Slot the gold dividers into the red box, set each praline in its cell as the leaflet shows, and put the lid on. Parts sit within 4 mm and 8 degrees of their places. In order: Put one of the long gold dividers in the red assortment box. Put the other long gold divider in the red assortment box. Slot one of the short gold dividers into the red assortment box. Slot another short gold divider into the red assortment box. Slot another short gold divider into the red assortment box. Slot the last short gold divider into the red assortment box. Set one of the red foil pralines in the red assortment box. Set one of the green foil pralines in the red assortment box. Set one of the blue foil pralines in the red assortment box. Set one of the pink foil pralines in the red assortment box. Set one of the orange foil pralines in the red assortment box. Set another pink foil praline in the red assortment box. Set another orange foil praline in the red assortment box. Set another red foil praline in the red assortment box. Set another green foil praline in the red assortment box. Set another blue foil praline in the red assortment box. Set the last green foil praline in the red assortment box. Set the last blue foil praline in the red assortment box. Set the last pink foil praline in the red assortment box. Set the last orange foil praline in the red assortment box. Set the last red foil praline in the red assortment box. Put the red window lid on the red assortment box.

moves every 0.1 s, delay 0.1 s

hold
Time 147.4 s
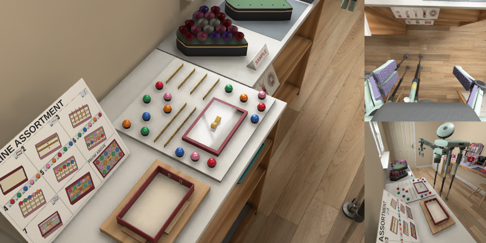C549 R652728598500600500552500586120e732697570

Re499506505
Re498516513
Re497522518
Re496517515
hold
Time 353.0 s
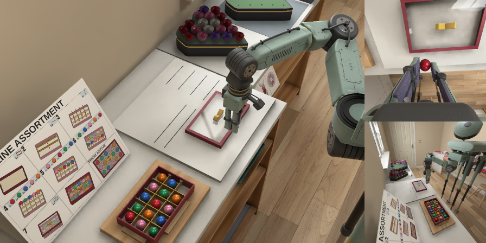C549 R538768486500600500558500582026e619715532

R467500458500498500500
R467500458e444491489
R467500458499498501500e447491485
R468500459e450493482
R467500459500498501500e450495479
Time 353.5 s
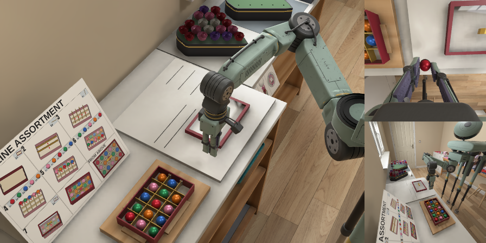C549 R521768463501600500555499583026e588710527

R467500458500498501500e450496475
R467501458e453497473
R471504463e461500475
R475506470e469501478
R482508478500499501500
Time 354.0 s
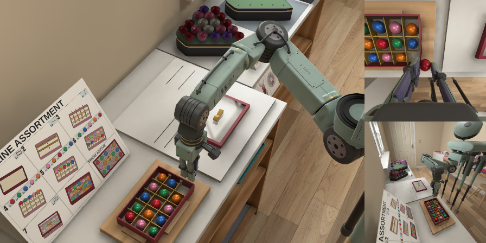C549 R504769442501600500553499585026e562708514

R489511487
R495513494
R499511498
R500507500
R500503501
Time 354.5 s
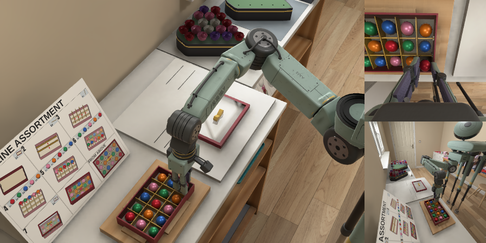C549 R500775437500600500553500585026e554710509

hold
hold
hold
R500500500500500500510
R500500500500500500506
hold
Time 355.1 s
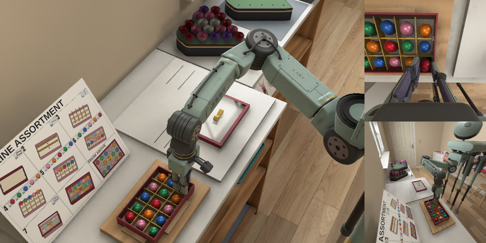C549 R500775437500600500553500585027e554711509

hold
R500497500
R500493500
R500490500
R500491500
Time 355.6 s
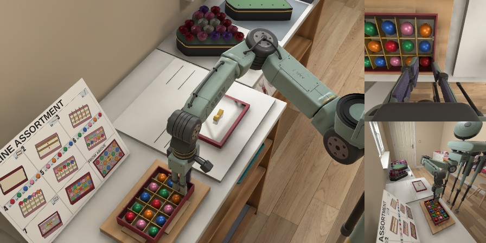C549 R500774437500600500553500585032e554710509

R500494500
R500497500
hold
hold
hold
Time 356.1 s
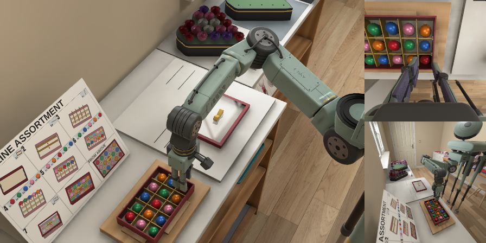C549 R500771437500600500553500585032e555709509

R498500499500500500468
R496500498500499500500
R493500495500495500500
R490500493500491500500
R488500493500486500500
R489501494500483500500e492503493
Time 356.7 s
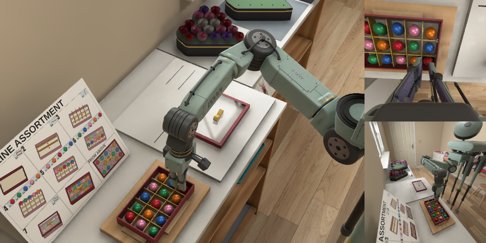C549 R497771435500600500547500588010e552710507

R490500494500482500500e492503493
R491500494500482500500e493504494
R491500494500481500500e493504494
R491500494500481500500e493504494
R491500494500481501500e493504494
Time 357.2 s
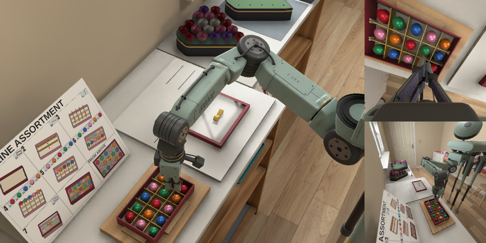C549 R491771432500600500515500599000e547712503

R491500494500482501500e494503494
R491500494500482500500
R491500494500481500500
R491500494500482500500
R491500494500482500500
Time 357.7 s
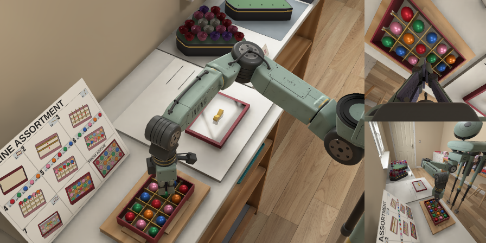C549 R487771428500600500480500598000e543715499

R491500494500481500500
R491500495500481500500e494501492
R491500494500481501500
R491500494500482501500
R491500494500482500500
